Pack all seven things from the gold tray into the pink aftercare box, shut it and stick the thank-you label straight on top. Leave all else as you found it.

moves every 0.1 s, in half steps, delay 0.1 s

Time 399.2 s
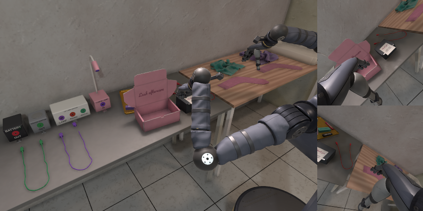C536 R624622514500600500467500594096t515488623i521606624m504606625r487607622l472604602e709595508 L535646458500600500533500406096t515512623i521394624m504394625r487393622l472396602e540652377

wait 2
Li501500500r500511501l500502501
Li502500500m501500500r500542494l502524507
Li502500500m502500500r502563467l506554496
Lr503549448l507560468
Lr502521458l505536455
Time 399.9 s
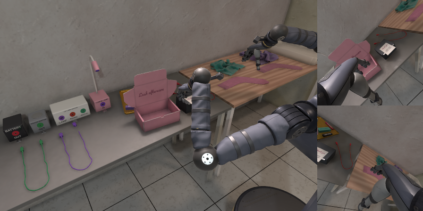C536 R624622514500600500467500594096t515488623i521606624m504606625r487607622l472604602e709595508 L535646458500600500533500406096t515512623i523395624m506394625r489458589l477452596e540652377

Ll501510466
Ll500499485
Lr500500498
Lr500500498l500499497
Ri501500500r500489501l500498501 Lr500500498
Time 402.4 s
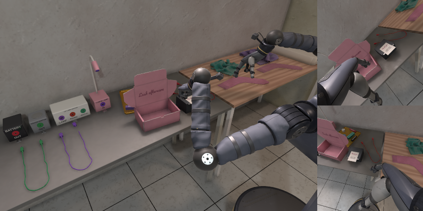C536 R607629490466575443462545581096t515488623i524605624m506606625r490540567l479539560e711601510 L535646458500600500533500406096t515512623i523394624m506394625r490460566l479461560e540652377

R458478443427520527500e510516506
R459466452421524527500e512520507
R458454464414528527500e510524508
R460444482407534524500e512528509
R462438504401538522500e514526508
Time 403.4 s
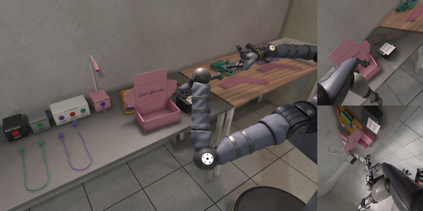C536 R586599493417447482454582467096t515488623i524605624m506606625r490540567l479539560e717611513 L535646458500600500533500406096t515512623i523394624m506394625r490460566l479461560e540652377

R505470547384532496500
R510484545386530496500
R514498546386530496500
R519512544387530499500e510480495
R523524541389532500500e515478495
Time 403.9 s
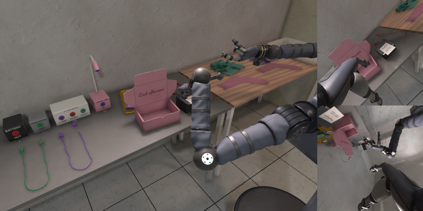C536 R589597509422473556439519423096t515488623i524605624m506606625r490540567l479539560e721606512 L535646458500600500533500406096t515512623i523394624m506394625r490460566l479461560e540652377

R529534537390532502500e513480494
R533544532393534504500e513480494
R538554530397538505500e512486496
R545564528400544504500e510486495
R551578524404548504500e510488495
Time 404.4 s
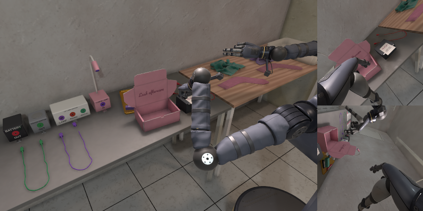C536 R600613519445541573418455464096t515488623i524605624m506606625r490540567l479539560e724602511 L535646458500600500533500406096t515512623i523394624m506394625r490460566l479461560e540652377

R555582519411552504500e510490497
R561582513418554502500e508492497
R564580506425556501500e510492497
R566574500434556500500e508494497
R568566496444556500500e507496498
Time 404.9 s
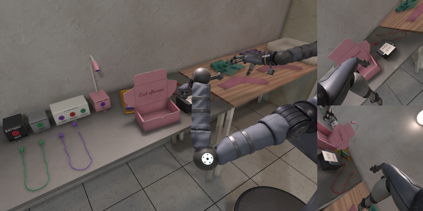C536 R617636521474586544422454543096t515488623i524605624m506606625r490540567l479539560e727600510 L535646458500600500533500406096t515512623i523394624m506394625r490460566l479461560e540652377

R568560492451554498500e505494498
R564554490458552497500e503492497
R560546489465548495500e505492498
R556538488472542495500e503494497
R552530488478538496500e503498499
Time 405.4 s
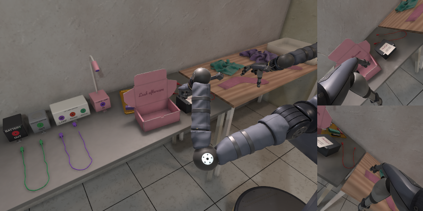C536 R635651517491598518452480586096t515488623i524605624m506606625r490540567l479539560e729599510 L535646458500600500533500406096t515512623i523394624m506394625r490460566l479461560e540652377

R545524490483532493500e504496500
R538520491487526495500
R529514492489522496500
R522510493493516495500
R512506496497508497500
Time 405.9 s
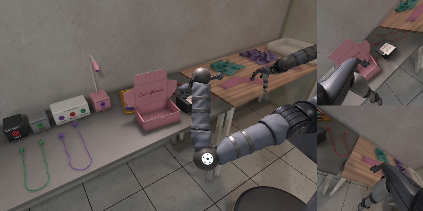C536 R645656514498600507473492596096t515488623i524605624m506606625r490540567l479539560e730599510 L535646458500600500533500406096t515512623i523394624m506394625r490460566l479461560e540652377

R505502498498504499500
hold
R500500500
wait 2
B500500502
B500500507
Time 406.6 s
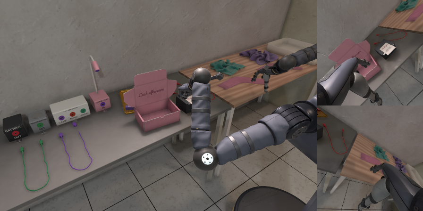C536 R645656514498600507475493597096t515488623i524605624m506606625r490540567l479539560e730599510 L535646457500600500533500406096t515512623i523394624m506394625r490460566l479461560e540652376

B500500515
B500500522
L499500497 B500500529
B500500535
R498500499 B500500541
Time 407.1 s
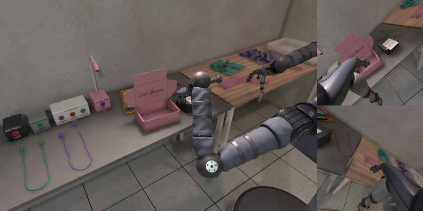C536 R635656511497600506467493594096t515488623i524605624m506606625r490540567l479539560e720599514 L530646445500600500541500409096t515512623i523394624m506394625r490460566l479461560e542652365

B500500546
L501500498 B500500552
B500500557
R501498498500498500500 B500500563
B500500567
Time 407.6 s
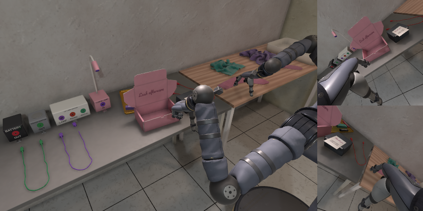C536 R613656500496600506448493585096t515488623i524605624m506606625r490540567l479539560e695599521 L524646415500600500559500419096t515512623i523394624m506394625r490460566l479461560e552652339

L499500497 B500500571
R498500499 B500500574
B500500578
B500500581
B500500583
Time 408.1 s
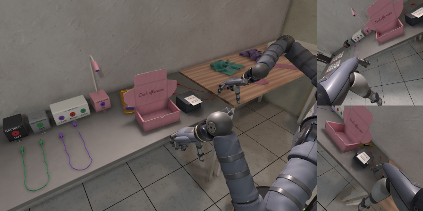C536 R586656479495600504426493567096t515488623i524605624m506606625r490540567l479539560e660599521 L525646371500600500579500439096t515512623i523394624m506394625r490460566l479461560e573652307

B500500584
B500500585
B500500586
B500500586
B500500586
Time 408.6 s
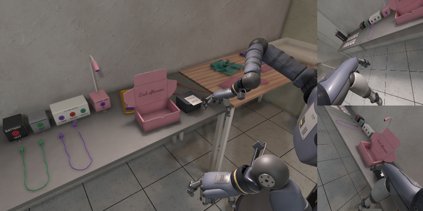C536 R565656447494600503409493540096t515488623i524605624m506606625r490540567l479539560e621599510 L540646325500600500594500466096t515512623i523394624m506394625r490460566l479461560e607652279

B500500585
L502498501 B500500583
B500500580
B500500577
B500500574
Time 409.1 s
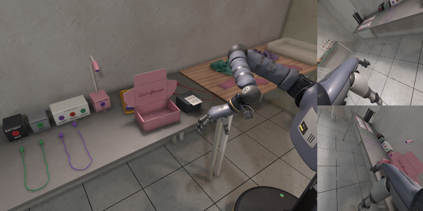C536 R556656411493600501401493511096t515488623i524605624m506606625r490540567l479539560e590599489 L569646288500600500600500496096t515512623i523394624m506394625r490460566l479461560e645652264

B500500570
B500500565
L499500502 B500500561
R501500503 B500500556
B500500551
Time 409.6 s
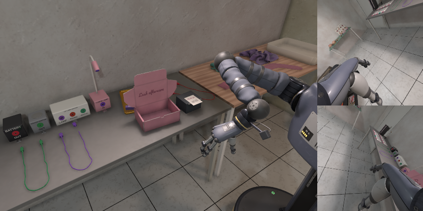C536 R556656382493600499401493487096t515488623i524605624m506606625r490540567l479539560e570599465 L598646266500600500598500520096t515512623i523394624m506394625r490460566l479461560e678652260

B500500545
B500500539
R499500502 B500500532
L497500501 B500500525
B500500519
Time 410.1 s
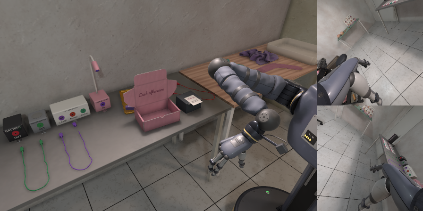C536 R559656366493600498404493473096t515488623i524605624m506606625r490540567l479539560e562599451 L616646256500600500594500534096t515512623i523394624m506394625r490460566l479461560e697652262

R499500502 B500500513
R499500502500502500500 L499498502
B503500501
B511500499
R497500501 B521500500
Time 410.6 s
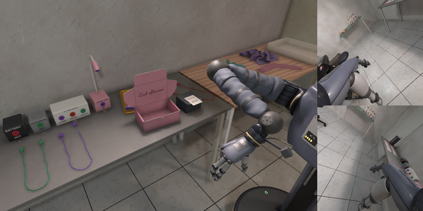C536 R559656363493600498404493472096t515488623i524605624m506606625r490540567l479539560e559599447 L619645255500600500593500536096t515512623i523394624m506394625r490460566l479461560e699652262

B530500500
B538500500
L496502499 B546500500
B553500500
B558500500
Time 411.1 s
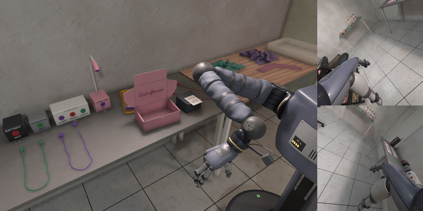C536 R538656355493600498404493472096t515488623i524605624m506606625r490540567l479539560e539599439 L598645247500600500593500536096t515512623i523394624m506394625r490460566l479461560e678652254

B563500500
B567500500
B570500500
B570500500
B570500500
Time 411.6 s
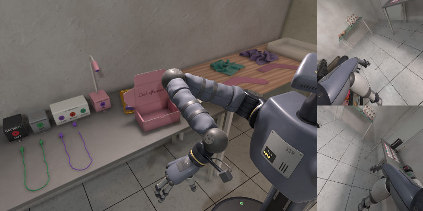C536 R504656342493600498404493472096t515488623i524605624m506606625r490540567l479539560e505599426 L564646233500600500593500536096t515512623i523394624m506394625r490460566l479461560e645652241

B569500500
B566500500
B562500500
B557500500
B551500500
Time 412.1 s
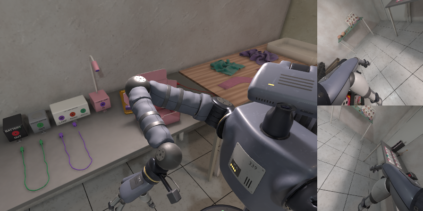C536 R472656329494600498404493472096t515488623i524605624m506606625r490540567l479539560e473599414 L531646221500600500593500536096t515512623i523394624m506394625r490460566l479461560e613652228

B543500500
B535500500
B527500501
B519500501
B509500500
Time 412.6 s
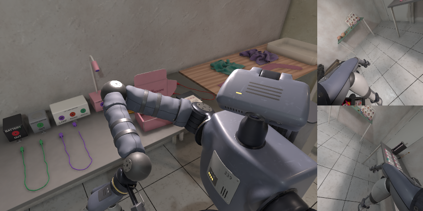C536 R455656323494600498404493472096t515488623i524605624m506606625r490540567l479539560e456599407 L515646214500600500593500536096t515512623i523394624m506394625r490460566l479461560e596651222

B502500497
B500500492
B500500484
B501500476
B501500469
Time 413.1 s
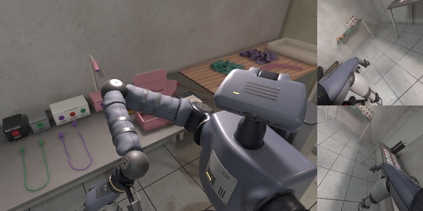C536 R454656327493600498403493476096t515488623i524605624m506606625r490540567l479539560e458599412 L509646216500600500595500532096t515512623i523394624m506394625r490460566l479461560e590652221

R499500502 L497500503 B502500462
B502500456
B503500449
R499500502 B503500444
B503500438
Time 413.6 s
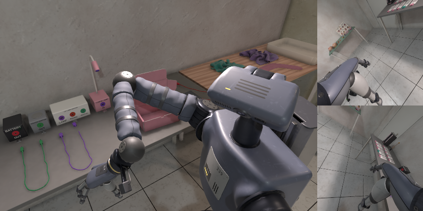C536 R449656348493600499400493493096t515488623i524605624m506606625r490540567l479539560e468599430 L484646229500600500599500515096t515512623i523394624m506394625r490460566l479461560e565651219

R499500502 L499498502 B503500433
B503500429
B504500425
B504500422
R501500503 B504500419
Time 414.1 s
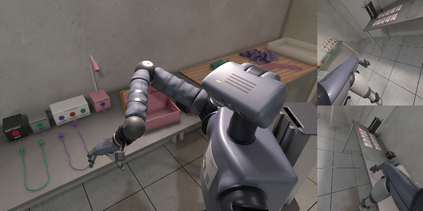C536 R449656380493600501402493520096t515488623i524605624m506606625r490540567l479539560e490599454 L451646256500600500599500488096t515512623i523394624m506394625r490460566l479461560e527651225

B504500417
B504500415
B504500415
L499500502 B504500415
B504500416
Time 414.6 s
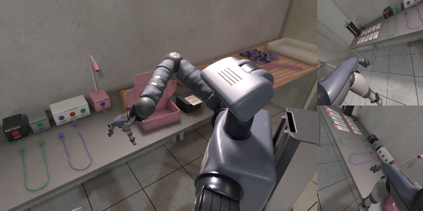C536 R461656416494600503413493549096t515488623i524605624m506606625r490540567l479539560e522599474 L424646298500600500591500458096t515512623i523394624m506394625r490460566l479461560e486651245

B504500416
B504500418
R500500500 B504500421
L501500498 B504500425
B504500429
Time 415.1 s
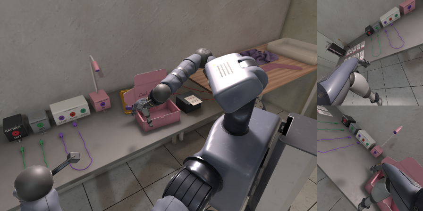C536 R481656446495600505431493573096t515488623i524605624m506606625r490540567l479539560e557599483 L412646344500600500574500433096t515512623i523394624m506394625r490460566l479461560e455651274

B504500434
B503500439
B503500444
B503500450
R499500497 L501498498 B502500457
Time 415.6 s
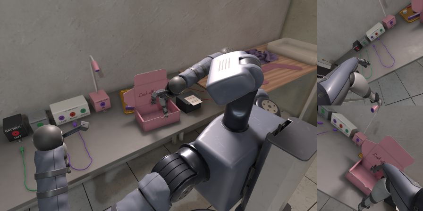C536 R502656463496600506449493586096t515488623i524605624m506606625r490540567l479539560e584599483 L411646379500600500558500418096t515512623i523394624m506394625r490460566l479461560e438651302

B502500463
B502500470
L501500498 B501500478
B500500485
R499498497 L500500496 B500500492
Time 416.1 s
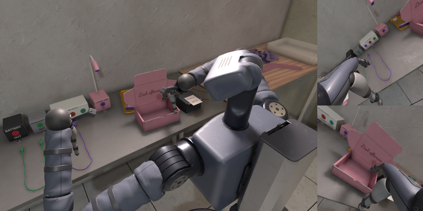C536 R513656469497600506458493591096t515488623i524605624m506606625r490540567l479539560e596599480 L414646395500600500549500413096t515512623i523394624m506394625r490460566l479461560e432651315

hold
hold
hold
hold
R500502500t500501500i500499500m500499500
R499510504t500509501i500488501m500491500
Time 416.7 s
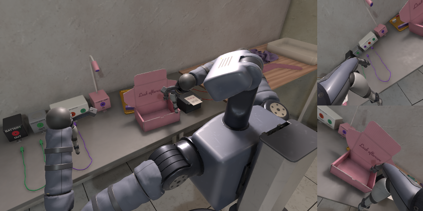C536 R513656469497600506459493591096t515488623i524605624m506606625r490540567l479539560e596599480 L414646395500600500549500413096t515512623i523394624m506394625r490460566l479461560e432652316

R495520509t500512501i500485501m500488500
R492530514t500514501i500487500m500488500
R492538516t500511500i500488500m500488500
R491544518t500512500i500488500m500488500
R489542517t500513500i500488500m500488500
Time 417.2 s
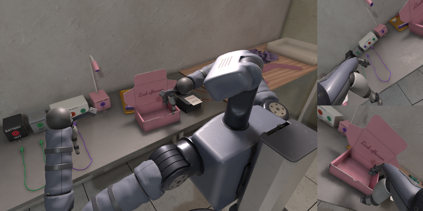C536 R511665473497600506459493591062t515507624i524583625m506587625r490540567l479539560e595604482 L414646395500600500549500413096t515512623i523394624m506394625r490460566l479461560e432652316

R492534514500498500500t500512500i500488500m500488500
R494524510t500510500i500488500m500488500
R498514506t500509500i500495500m500488500
Rt500509500i500495500m500495500
Rt500503500m500495500
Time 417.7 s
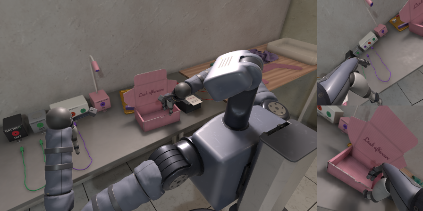C536 R509671475497600506458493590030t515524625i524568625m506569625r490540567l479539560e594608482 L414646395500600500549500413096t515512623i523394624m506394625r490460566l479461560e432652316

Rt500501500i500499500m500499500
R500500500t500507498i500496499m500495498r500500499l500500499
R500508500t500504499i500498499m500498499e496496499
R500520500t501510498i499495499m500495499r500500497l500500498
R500532500502500501500t501514496i499493498m500494498r500500497l500500497
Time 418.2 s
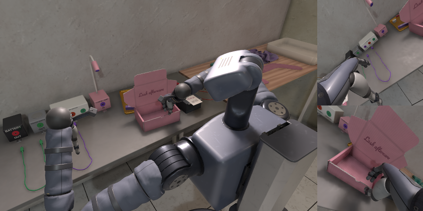C536 R509672475497600506458493590018t515531623i523563625m506564624r490540565l479539559e593608482 L414646395500600500549500413096t515512623i523394624m506394625r490460566l479461560e432651316

R502542501t500496501i500503501m500502501r500500501l500500501
R502536501r500500502
R500526500l500500502
R500514500
hold
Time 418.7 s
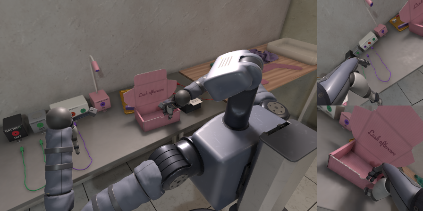C536 R509680475497600507458493590024t515527624i523566625m506566625r490540566l478539559e592613483 L414646395500600500549500413096t515512623i523394624m506394625r490460566l479461560e432652316

hold
R500498500
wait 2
R500500500t500505500i500495500m500495500
R500502500
Rt500505500i500494500m500495500
Rt500504500i500494500m500495500
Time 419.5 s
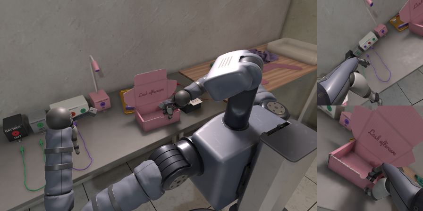C536 R509681475497600507458492590016t515531624i523562626m506562625r490540566l478539559e592613483 L414646395500600500549500413096t515512623i523394624m506394625r490460566l479461560e432652316

Rt500504500i500494500m500495500
Rt499504500i500494500m500495500
Rt499504500i500494500m500495500
Rt500504500i500494499m500495500
Rt500504500i500499499m500495500
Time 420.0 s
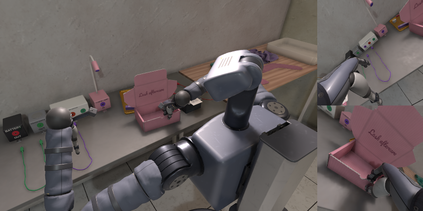C536 R509681475497600507458492590002t515537624i524554626m506554626r490540566l478539559e592613483 L414646395500600500549500413096t515512623i523394624m506394625r490460566l479461560e432652316

Rt501504499i499496499m500498499
R501500496500494500500t502515494i498491497m500494496r500501498l501500498
R503500493500488500500t503524489i496486494m499490493r500500497
R507500488500478500500t503527487i496485493m499488493r500500497l501500497
R508500484500468500500i496484493r500500497e533494502
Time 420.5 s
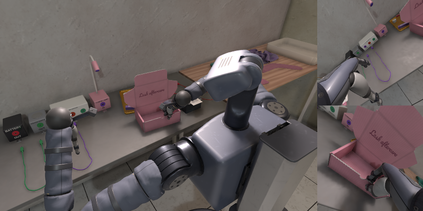C536 R509681474497600507453492588000t515539624i523552626m506552624r490540564l479539557e595613483 L414646395500600500549500413096t515512623i523394624m506394625r490460566l479461560e432652316

R507500481500462500500t503526488r500500497l500500498e536492501
R505500482500460500500i494486494r500500497l500500498
R500500489500462500500i493488495m496488493r500500497l500501498
R493500497500462500500
R487500501498462499500i495487494r500501497l500501498
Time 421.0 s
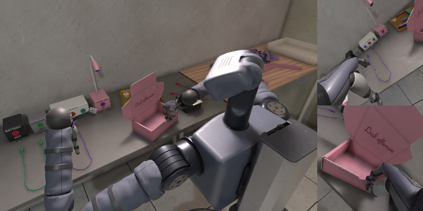C536 R510681470495600506426492566000t515539624i525551626m506552625r490540559l479540554e604613484 L414646395500600500549500413096t515512623i523394624m506394625r490460566l479461560e432652316

R483500504498462499500
R482500508500462500500i495485493m501490494l500501498e511490498
R479500509500462500500
R476500512500462500500r499501499
R472500513500460500500
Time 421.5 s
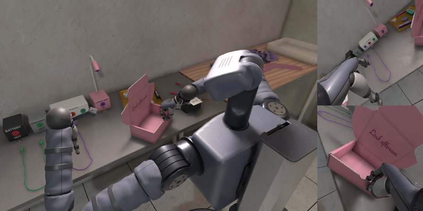C536 R505681472494600503407493536000t515539624i525551626m502551624r490541557l478542551e605611483 L414646395500600500549500413096t515512623i523394624m506394625r490460566l479461560e432652316

R468500516500460500500
R466500517500462500500i494485493r500502499
R464500520500462500500
R462500520500462500500
R459500518502460501500
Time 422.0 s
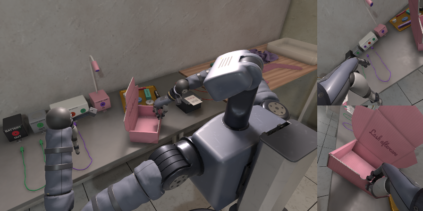C536 R496681476494600500400494502000t515539624i525551626m502551624r490543556l478542551e599612483 L414646395500600500549500413096t515512623i523394624m506394625r490460566l479461560e432652316

R456500519502460501500
R456500519500460500500
R454500519500462500500
R453500516502462501500t502527487i494484492m503489494
R454500514502464501500
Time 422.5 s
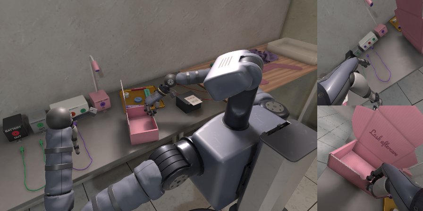C536 R484681481494600498406494467000t515539624i525551626m503551624r490543556l478542551e585625483 L414646395500600500549500413096t515512623i523394624m506394625r490460566l479461560e432652316

R463500512499470502500m501490495
R476500508499480502500m498492496
R488500504
hold
hold
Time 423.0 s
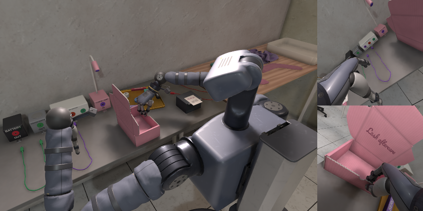C536 R477681483494600496414493449000t515539624i525550625m508552625r490543556l478542551e575630480 L414646395500600500549500413096t515512623i523394624m506394625r490460566l479461560e432652316

hold
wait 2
R502498501
hold
hold
R502500501
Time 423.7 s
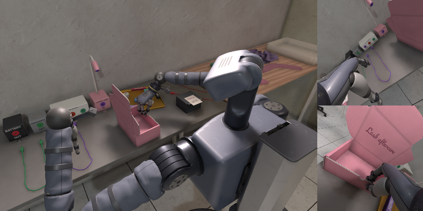C536 R477681483494600497414493450000t515539624i525550625m508552625r490543556l478542551e575629480 L414646395500600500549500413096t515512623i523394624m506394625r490460566l479461560e432652316

hold
Rt502521492i495488495m498493497
R501498498t500507498i498496499m499498499
R501496498t500499500i500501500m500501500
R500496500t500498500i501502500m501502500
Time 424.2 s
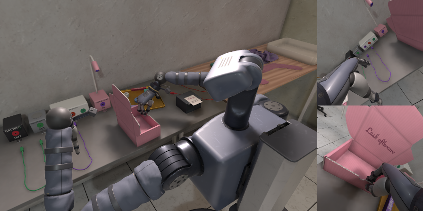C536 R477680483494600497414493450000t515538624i525552626m507553625r490543556l478542551e575629480 L414646395500600500549500413096t515512623i523394624m506394625r490460566l479461560e432652316

R500494500t500497500i501504500m501503500
R500486500t500497499i501504499m501504499e497484501
R502474501t500489500i501516501m500512500r500498504l500499501
R509458510501502498500t500482500i500518500m499519500r500499504l501498505
R520446521501506498500t500481501i500519500m499520501r500498507l500499504
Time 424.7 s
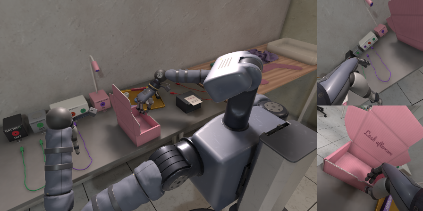C536 R478675484494600497414493450026t515526624i526567626m508566625r490542559l478540553e576625480 L414646395500600500549500413096t515512623i523394624m506394625r490460566l479461560e432651316

R542458542501512498500t500489500i498513499m499513500r500499504l500499502
R559478559501518498500t500495500m499506500r500501503l500500502
R569492572501522496500r500500502e559488514
R570496574501522496500r500500502e556484511
R569498572501522496500l500500502e555492508
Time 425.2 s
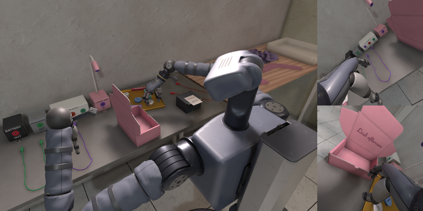C536 R492669500496600499406496465050t515514624i524580625m507579625r490541564l478540557e589621484 L414646395500600500549500413096t515512623i523394624m506394625r490460566l479461560e432652316

R569500572501522496500r500500502e552494505
R570498574501522496500r500499501
R568496574501522496500r500499501l501500501
R563496565501522498500
R556498556501518498500
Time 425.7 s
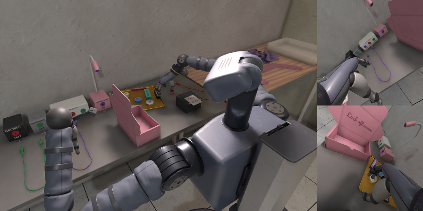C536 R511668519499600500401499485050t515514624i524580625m507579625r490540566l479540559e602620485 L414646395500600500549500413096t515512623i523394624m506394625r490460566l479461560e432651316

R540500541501512498500l500499501e517492500
R524500526501508498500e509490499
R510498513e504496500
hold
hold
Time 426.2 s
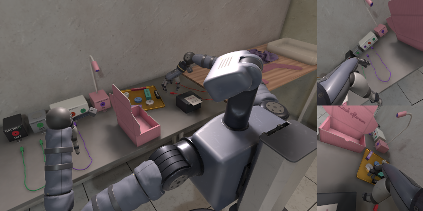C536 R517668526500600501400500492050t515514624i524580625m507579625r490540566l478539560e605619484 L414646395500600500549500413096t515512623i523394624m506394625r490460566l479461560e432652316

hold
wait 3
R499500497
hold
R500500500
hold
